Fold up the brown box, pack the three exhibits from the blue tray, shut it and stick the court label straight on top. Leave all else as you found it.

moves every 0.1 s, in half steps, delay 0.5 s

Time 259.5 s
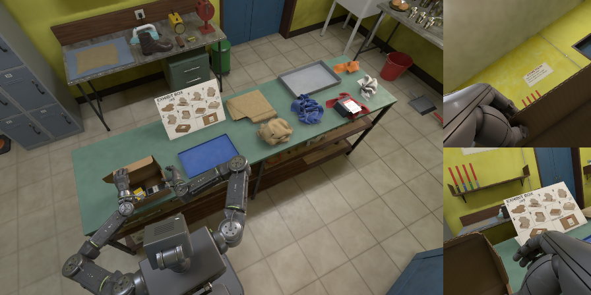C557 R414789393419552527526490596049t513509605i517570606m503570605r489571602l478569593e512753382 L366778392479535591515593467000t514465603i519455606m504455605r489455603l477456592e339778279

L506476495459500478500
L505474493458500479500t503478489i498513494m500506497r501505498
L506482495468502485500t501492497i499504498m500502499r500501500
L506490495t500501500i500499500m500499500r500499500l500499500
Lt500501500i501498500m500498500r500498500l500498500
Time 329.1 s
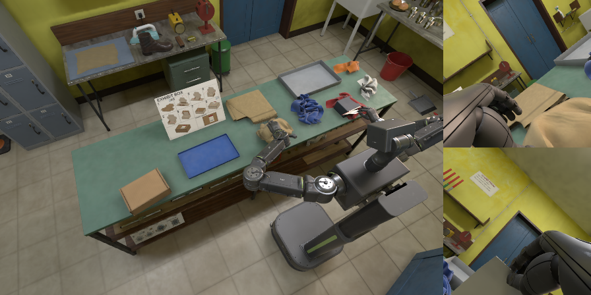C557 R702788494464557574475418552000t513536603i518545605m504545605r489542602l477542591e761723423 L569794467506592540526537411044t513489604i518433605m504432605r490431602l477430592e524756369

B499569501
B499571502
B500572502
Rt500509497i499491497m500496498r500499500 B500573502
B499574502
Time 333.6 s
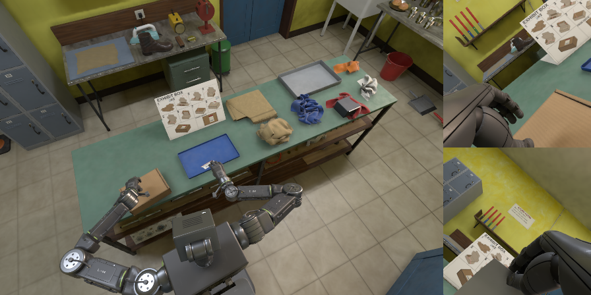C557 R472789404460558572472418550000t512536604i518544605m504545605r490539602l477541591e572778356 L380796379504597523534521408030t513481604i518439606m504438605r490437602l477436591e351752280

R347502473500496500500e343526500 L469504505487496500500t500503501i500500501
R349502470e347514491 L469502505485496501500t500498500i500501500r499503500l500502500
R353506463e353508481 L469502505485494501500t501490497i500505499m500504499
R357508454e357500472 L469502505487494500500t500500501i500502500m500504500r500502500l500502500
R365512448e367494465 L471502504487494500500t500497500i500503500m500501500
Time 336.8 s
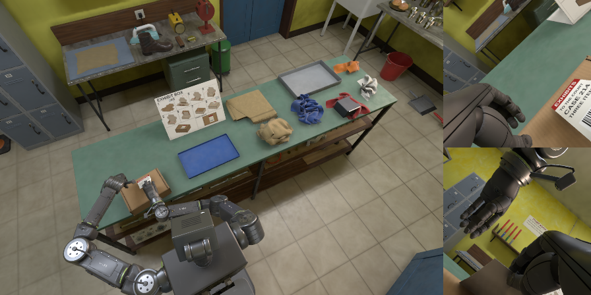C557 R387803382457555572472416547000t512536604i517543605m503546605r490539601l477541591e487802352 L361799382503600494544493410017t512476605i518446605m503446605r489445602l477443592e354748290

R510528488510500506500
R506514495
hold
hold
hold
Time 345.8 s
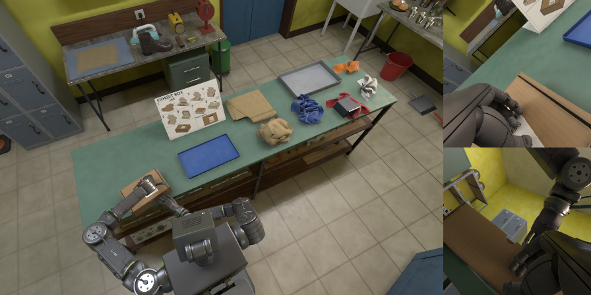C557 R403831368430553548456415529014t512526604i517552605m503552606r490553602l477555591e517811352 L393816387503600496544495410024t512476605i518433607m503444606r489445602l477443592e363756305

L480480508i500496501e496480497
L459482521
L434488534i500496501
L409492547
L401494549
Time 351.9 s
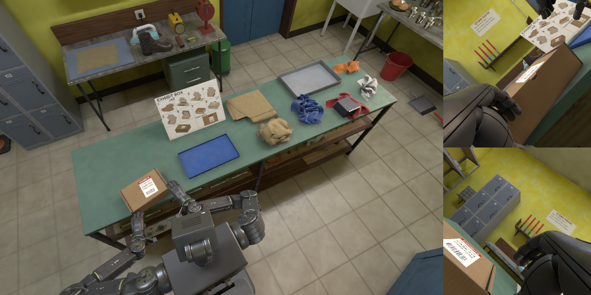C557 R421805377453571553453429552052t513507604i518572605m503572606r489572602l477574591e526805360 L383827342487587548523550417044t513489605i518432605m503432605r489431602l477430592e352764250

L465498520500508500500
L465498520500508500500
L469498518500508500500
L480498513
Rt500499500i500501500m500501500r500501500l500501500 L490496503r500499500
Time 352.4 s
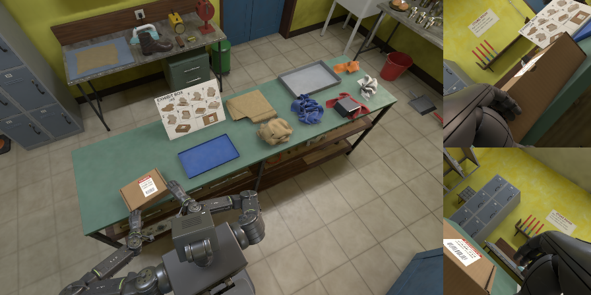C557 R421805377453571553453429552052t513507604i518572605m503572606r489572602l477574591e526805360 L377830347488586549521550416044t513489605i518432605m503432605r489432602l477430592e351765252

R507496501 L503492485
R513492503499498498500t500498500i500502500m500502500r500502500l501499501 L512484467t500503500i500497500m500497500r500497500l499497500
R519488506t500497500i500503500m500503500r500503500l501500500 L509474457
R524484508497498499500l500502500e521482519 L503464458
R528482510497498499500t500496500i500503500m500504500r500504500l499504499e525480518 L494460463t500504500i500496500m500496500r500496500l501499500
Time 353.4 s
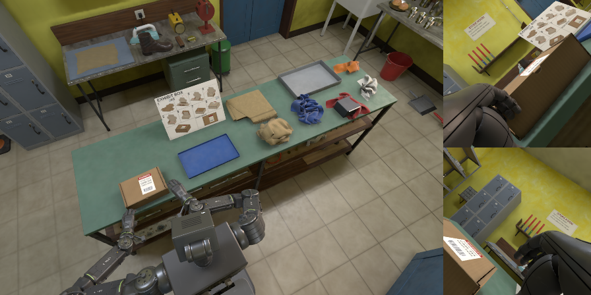C557 R423804378453571552451430552058t513504604i518575606m503575606r489575602l477576591e528803361 L370826345491587549516550415049t513492605i518430605m503430605r489429602l477427592e352760245

R531480511498498496500t500496500i500504500m500504500r500504500l499505498 L486456469t500507500i500494500m500493500r500494500l500495498
R531480511498498496500 L486456469t500503500i500497500m500497500r500497500l500498499
R531480511498498496500t500496500i500504500m500504500r500504500l499505497 L484456470t500506500i500493500m500494500r500493500l500495498
R531480511496498497500 L486456469t500503500i500497500m500497500r500497500l500498499
R531482511496498497500t500497499i500503499m500504499r500504500l500503498 L487458471t500506499i500496500m500494500r500494500l500495498
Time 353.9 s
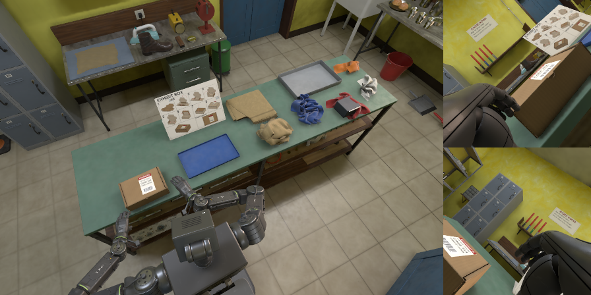C557 R429800380453574549449432553068t512499604i518579606m503580606r489580603l477579590e535799364 L367817339491587549516550415060t512497605i518424605m503424605r489424602l477422591e354754235

R529484508 L489462474i500497500
R521488505499498498500m500502500 L493474481
Rt500499500 L497486490i500499500
hold
hold
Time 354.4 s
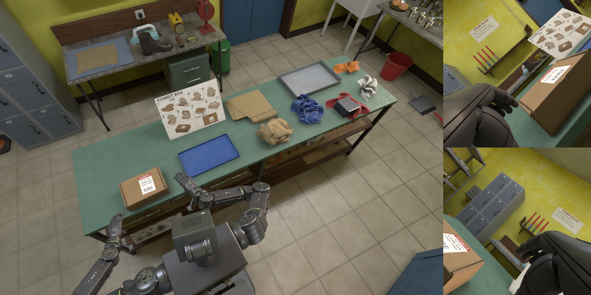C557 R435796383454576547447435554080t512493604i518586605m503585606r489586603l477583588e541794366 L363808332491587549516550415076t512505605i518416605m503417605r489416602l477416588e358747225

hold
hold
L502498499
hold
hold
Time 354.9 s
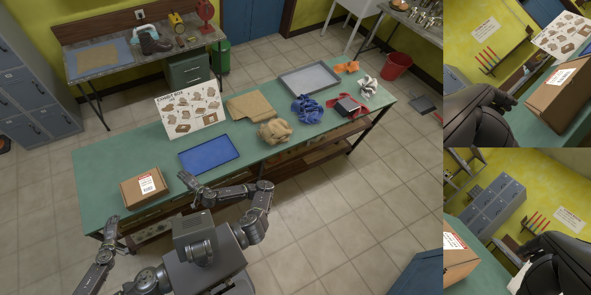C557 R439794384454577545445436554081t512491604i518584606m503588605r489588603l477584588e545791367 L362803329492587549516550415081t512509604i518413605m503413605r489412602l477415587e361744220

hold
hold
hold
hold
hold
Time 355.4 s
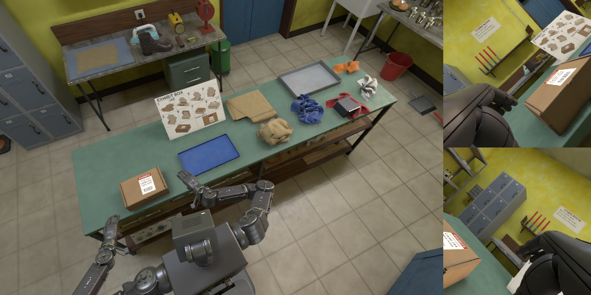C557 R439794384455577545445436554081t512491604i518584606m503588605r489588603l477584588e545791367 L361803329492587549516550415081t512509604i518413605m503413605r489412602l477415587e361744220

hold
hold
hold
hold
hold
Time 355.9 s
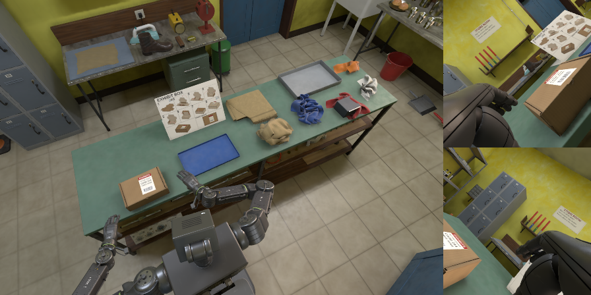C557 R439794384455577545445436554081t512491604i518584606m503588605r489588603l477584588e545791367 L361803329492587549516550415081t512509604i518413605m503413605r489412602l477415587e361744220

done
